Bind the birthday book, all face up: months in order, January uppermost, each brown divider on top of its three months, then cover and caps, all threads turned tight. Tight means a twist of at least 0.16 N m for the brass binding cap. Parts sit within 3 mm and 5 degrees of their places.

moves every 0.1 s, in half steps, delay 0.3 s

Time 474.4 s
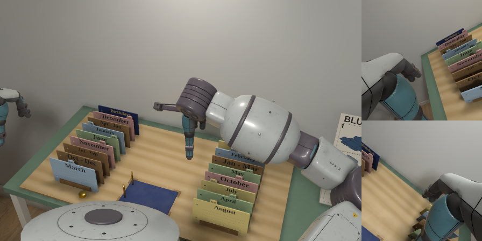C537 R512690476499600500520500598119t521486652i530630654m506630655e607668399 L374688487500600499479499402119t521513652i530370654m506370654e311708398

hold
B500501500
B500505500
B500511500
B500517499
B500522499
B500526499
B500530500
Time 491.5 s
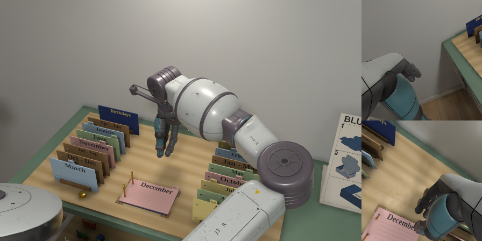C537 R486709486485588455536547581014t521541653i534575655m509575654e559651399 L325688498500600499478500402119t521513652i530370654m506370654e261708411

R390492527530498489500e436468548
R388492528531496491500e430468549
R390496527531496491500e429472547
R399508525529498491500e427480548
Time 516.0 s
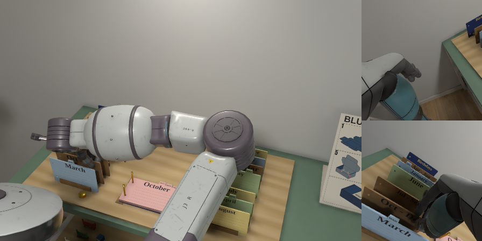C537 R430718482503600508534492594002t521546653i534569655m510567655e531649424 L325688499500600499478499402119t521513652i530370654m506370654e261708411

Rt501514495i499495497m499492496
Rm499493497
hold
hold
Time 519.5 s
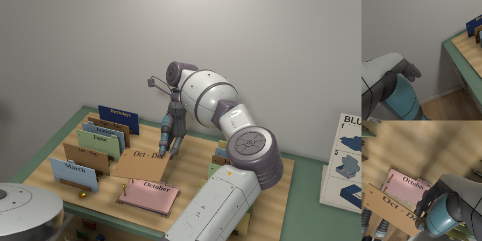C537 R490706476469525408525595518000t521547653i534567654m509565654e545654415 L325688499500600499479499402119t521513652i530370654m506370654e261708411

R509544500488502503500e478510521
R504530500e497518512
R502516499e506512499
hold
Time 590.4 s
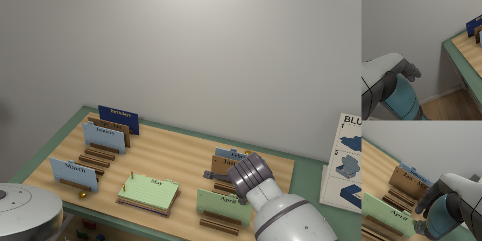C537 R548713439503600508534491593014t521540653i533575654m509575654e586690309 L325688499500600499478499402119t521513652i530370654m506370654e261708411

hold
hold
R500500500t500502500m500498500
Rt500505500i500496500m500495500
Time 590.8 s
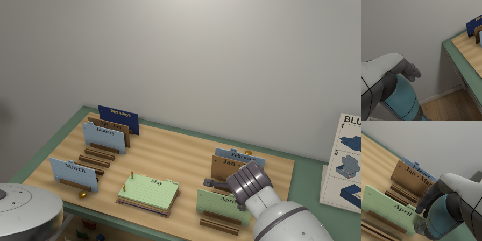C537 R548718439503600508535491593014t521540653i533575654m509575654e586691307 L325688499500600499478499402119t521513652i530370654m506370654e261708411

R500502500
Rt500505500m500495500
Rt500505500i500496500m500495500
Ri500496500m500495500
Rt500505500m500498500
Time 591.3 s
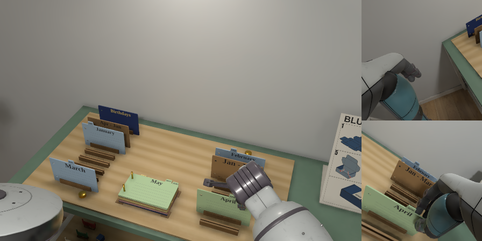C537 R548718439503600508534491593006t521545653i533571654m509571654e586691307 L325688499500600499478499402119t521513652i530370654m506370654e261708411

Rt500500499i500496500m500500499
Rt501504499i500499500m499497499
Rt501509497i499497499m499494498
Rt502515495i499496498m499492497
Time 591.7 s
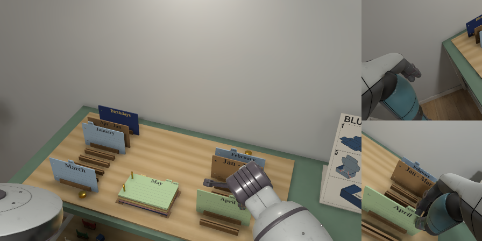C537 R548718439503600508534491593000t521547654i534568655m509568655e586691307 L325688499500600499478499402119t521513652i530370654m506370654e261708411

Rt501515495i499495498
Rt501515495i499494498m499492496
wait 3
R500496500
R500472500
R496442502
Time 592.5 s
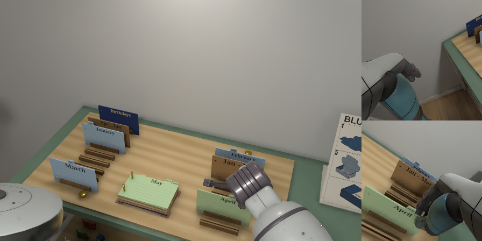C537 R548718439503600508534491593000t521548653i533567654m509567655e586691307 L325688499500600499478499402119t521513652i530370654m506370654e261708411

R483414505
R470402511
R459396516
R454400520496500500500
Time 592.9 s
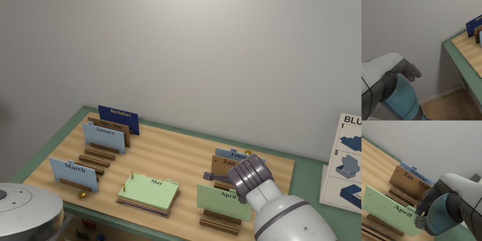C537 R548710439503600508534491593000t521548653i533567655m509567654e586690309 L325688499500600499478499402119t521513652i530370654m506370654e261708411

R449426529484502503500
R447458539471502509500
R450490544463504510500
R455508542460504509500
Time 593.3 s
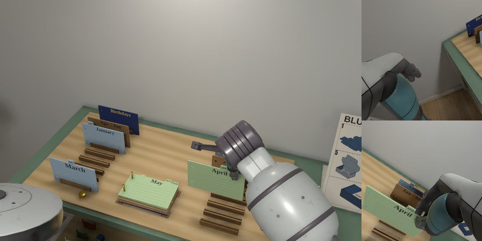C537 R539689443503600506535493594000t521548653i533567655m509567654e588683323 L325688499500600499478499402119t521513652i530370654m506370654e261708411

R459516540460504509500
R459514540463504510500e473462597
R457514541463504510500e470460590
R456514539463502510500e465466590
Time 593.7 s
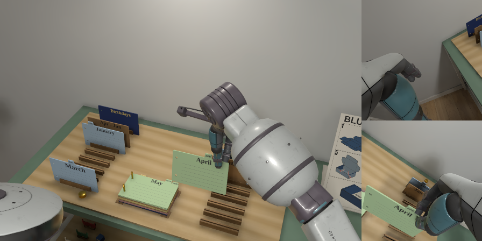C537 R528687450495598480537520591000t521548653i533567655m509567654e586673348 L325688499500600499478499402119t521513652i530370654m506370654e261708411

R457518541461502511500
R459518540460504509500
R459518540462504508500i498494497m500494497e457482585
R458518538463504510500e452476580
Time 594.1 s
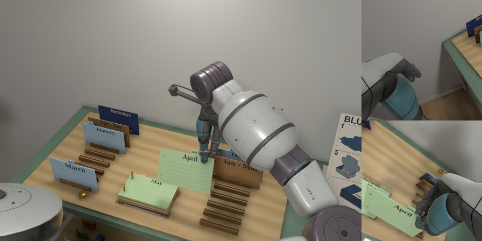C537 R519690457487588454536548580000t521548653i534567655m509566654e579665368 L325688499500600499479499402119t521513652i530370654m506370654e261708410

R457518537463504510500e449468573
R457520537463504510500e447478574
R461524535463504510500e448484569
R465532531463504510500e445478564
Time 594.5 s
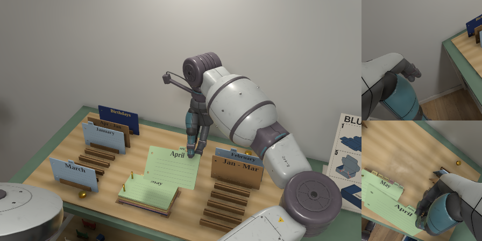C537 R510693465480570431534571562000t521549653i533568654m509566654e570662387 L325688499500600499478499402119t521513652i530370654m506370654e261708411

R472540526463504510500e444470556
R474546520463504510500e440468553
R477552517463504510500e437472554
R478556514463504510500e428474560
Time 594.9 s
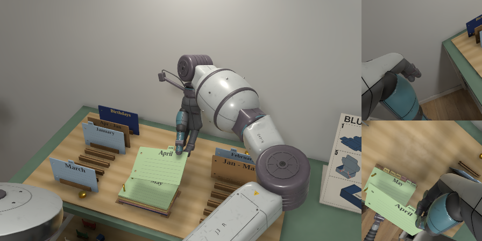C537 R501698471473546415529588538000t521549653i533568654m509566654e559657402 L325688499500600499479499402119t521513652i530370654m506370654e261708410

R480556513465504509500e420470557
R483552512469504509500e413472560
R488546508481502506500e441492544
R494542505490500502500e476516524
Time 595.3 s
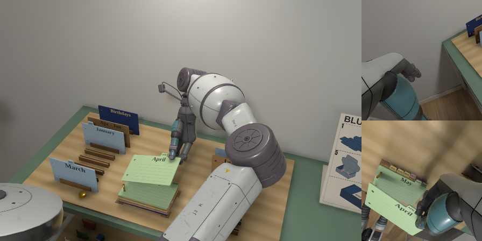C537 R496709474468518407523597511000t521549653i533568654m509566654e545651414 L325688499500600499478499402119t521513652i530370654m506370654e261708411

R500530500
R502514499t500514495i499492497
R501504497
hold
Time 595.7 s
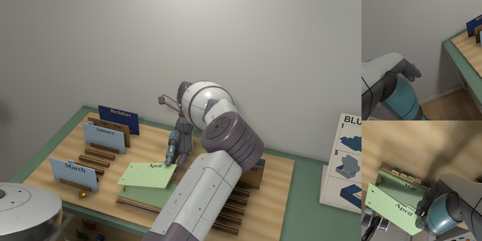C537 R494717475467504406519598497000t521549653i533568654m509566654e533649423 L325688499500600499478499402119t521513652i530370654m506370654e261708410

R500500500
hold
R500502500498500501500
R499510498498502505500e512516497
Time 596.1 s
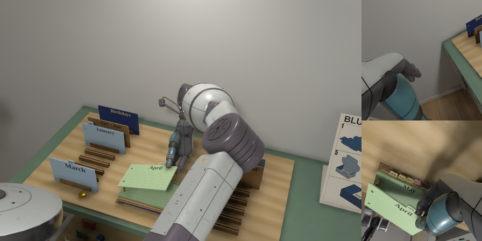C537 R494718475467504406519598498000t521549653i533568654m509566654e533651423 L325688499500600499478499402119t521513652i530370654m506370654e261708410

R501516497500502511500e524530496
R503518497500500509500e522528495
R502516499e513524499
R500512500
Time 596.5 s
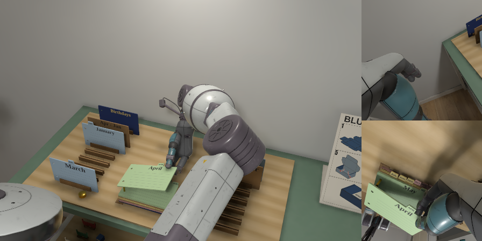C537 R494720475466503406517598497000t521549653i533568654m509566654e534652423 L325688499500600499478499402119t521513652i530370654m506370654e261708410

R498512501
R498514501
R500516500e507518501
hold
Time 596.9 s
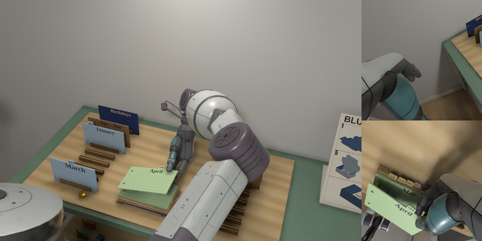C537 R494723475466502406514599497000t521549653i533568654m509566654e537657423 L325688499500600499478499402119t521513652i530370654m506370654e261708410

hold
hold
hold
R500508500
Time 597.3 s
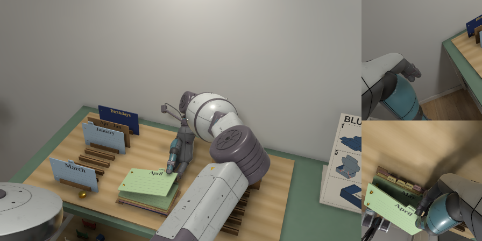C537 R494725475466502406514599497000t521549653i533568654m509567654e538660423 L325688499500600499478499402119t521513652i530370654m506370654e261708410

R500516500t500510497i499494498m499495498e509522500
R500510500t500503499i500498499m500498499e506514499
R502498499t500499500i500501500m500501500
R500488500
R499490498502500499500t499500500i500501500m500501500
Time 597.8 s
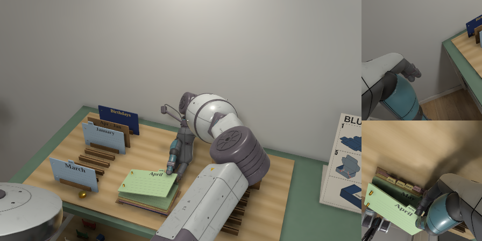C537 R494727475466502406514599497000t521549653i533568654m509567654e539661423 L325688499500600499478500402119t521513652i530370654m506370654e261708410

R499494498514500498500t500499500i500501500m500501500
R500500496526500495500t500497500i500503500m500503500e536486467
R501502493534500492500t500494500i500506500m500508500
R499504492538500492500m500506500
